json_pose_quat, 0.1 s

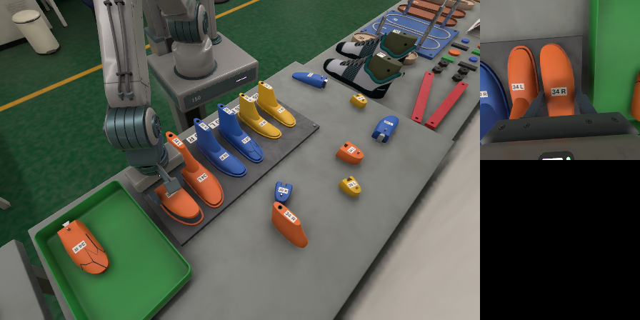R 498 -312 54, -1 1 -100, 17 -98 -1, 57. Base. Camera 830 -324 563, -49 33 -81, 57 82 -1
{"arm": {"position": [0.498, -0.312, 0.054], "rotation": [0.006, -0.996, -0.087, 0.007], "gripper": 0.057}, "base": [0.000, 0.000, 0.000]}

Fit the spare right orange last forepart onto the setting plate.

{"arm": {"position": [0.497, -0.311, 0.052], "gripper": 0.047}}
